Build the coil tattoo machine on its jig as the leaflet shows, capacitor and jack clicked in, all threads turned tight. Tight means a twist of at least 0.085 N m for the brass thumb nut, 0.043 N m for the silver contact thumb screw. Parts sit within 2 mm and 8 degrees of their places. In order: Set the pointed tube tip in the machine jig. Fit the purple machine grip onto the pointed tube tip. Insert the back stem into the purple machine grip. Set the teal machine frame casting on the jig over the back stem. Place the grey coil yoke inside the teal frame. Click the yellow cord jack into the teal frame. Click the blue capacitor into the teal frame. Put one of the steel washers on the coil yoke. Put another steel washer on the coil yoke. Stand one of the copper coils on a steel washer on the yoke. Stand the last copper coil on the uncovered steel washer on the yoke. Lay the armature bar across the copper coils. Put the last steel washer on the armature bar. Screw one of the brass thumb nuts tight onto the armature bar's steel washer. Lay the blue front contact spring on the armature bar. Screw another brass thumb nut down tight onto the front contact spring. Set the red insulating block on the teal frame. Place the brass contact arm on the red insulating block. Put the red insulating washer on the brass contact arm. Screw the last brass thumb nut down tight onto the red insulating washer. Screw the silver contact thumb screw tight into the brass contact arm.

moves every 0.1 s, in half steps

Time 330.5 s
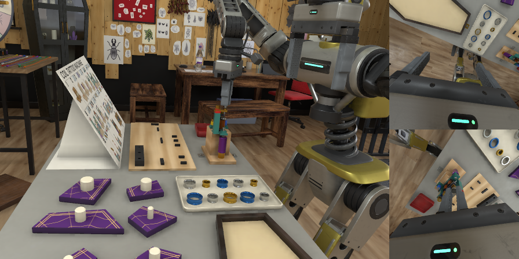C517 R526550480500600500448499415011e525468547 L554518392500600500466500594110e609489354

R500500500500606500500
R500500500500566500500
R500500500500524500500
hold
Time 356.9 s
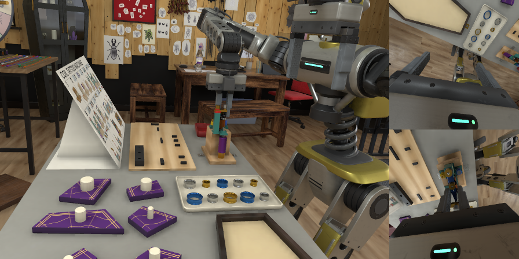C517 R526561485501600500599499514017e514491555 L554518392500600500466500594110e609489354

R500498500498502500482
hold
R500500500500500500500
hold
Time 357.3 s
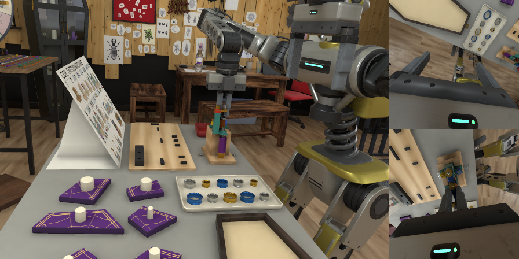C517 R526561485500600500599500514011e514491555 L554518392500600500466500594110e609489354

hold
hold
R500500500500496500500
R500500502500494500500
hold
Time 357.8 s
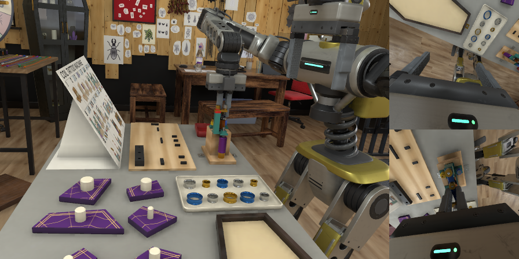C517 R526561485501600500599499516011e514491555 L554518392500600500466500594110e609489354

R500500502500498502500
hold
hold
hold
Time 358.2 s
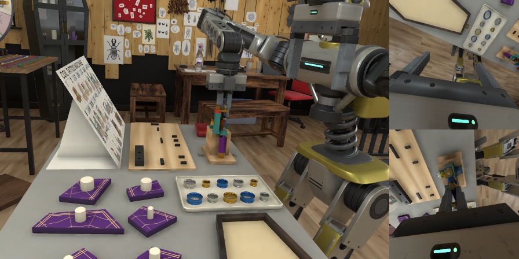C517 R526561485500600500599500517011e514491555 L554518392500600500466500594110e609489354

R500500500500500500510
R500500500500500500507
hold
hold
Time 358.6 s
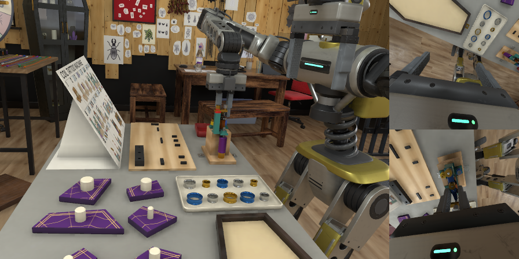C517 R526561485500600500599500517018e514491555 L554518392500600500466500594110e609489354

R500490500
R500474500e508482503
R500460500
R500456500
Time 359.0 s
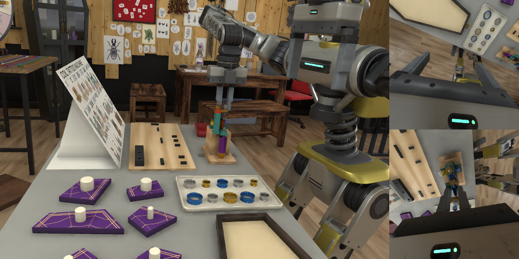C517 R526556485500600500599500517018e516488556 L554518392500600500466500594110e609489354

R500464500
R500474500
R500484500
R500490500
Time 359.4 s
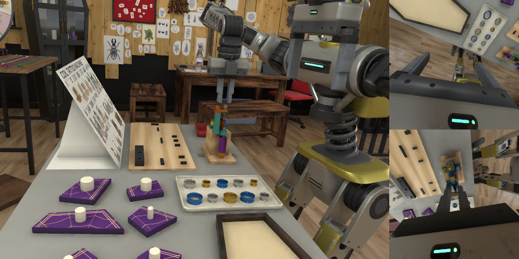C517 R526549485500600500599500517018e517486557 L554518392500600500466500594110e609489354

R500494500
hold
hold
hold
R504478499
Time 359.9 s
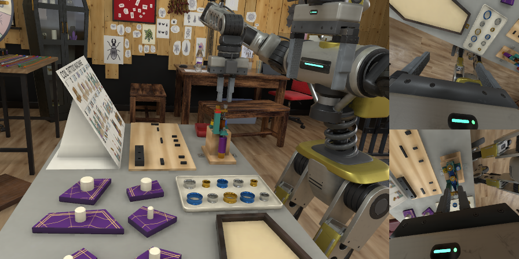C517 R526549485500600500599500517018e517486557 L554518392500600500466500594110e609489354

R512452496500500500522
R527434490
R542430486e518456483
R541442486
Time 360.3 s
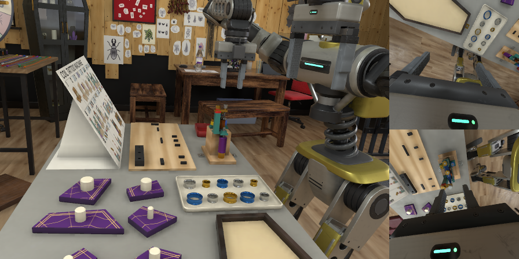C517 R530538484500600500599500517040e520479555 L554518392500600500466500594110e609489354

R529460490
R514482496
R504494497
hold
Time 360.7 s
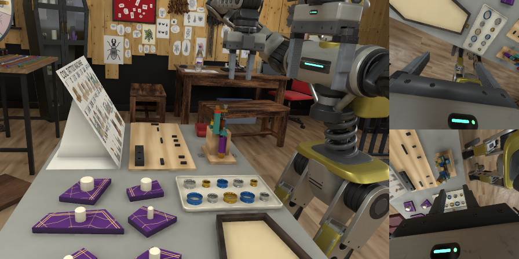C517 R535531482500600500599500517040e521476553 L554518392500600500466500594110e609489354

R500500500
hold
hold
hold
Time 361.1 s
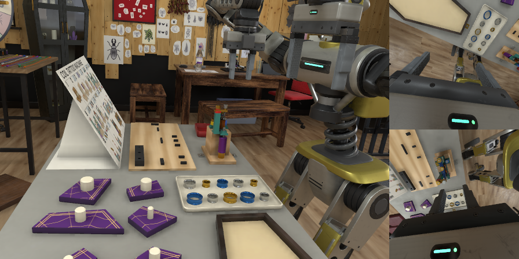C517 R535531482500600500599500517040e521476553 L554518392500600500466500594110e609489354

hold
hold
hold
hold
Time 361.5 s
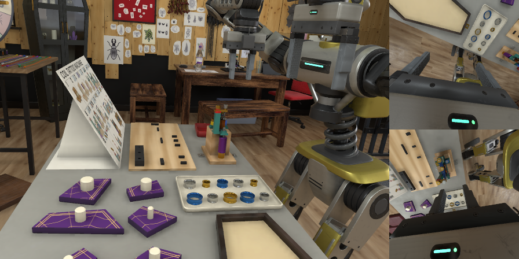C517 R535531482500600500599500517040e521476553 L554518392500600500466500594110e609489354

done
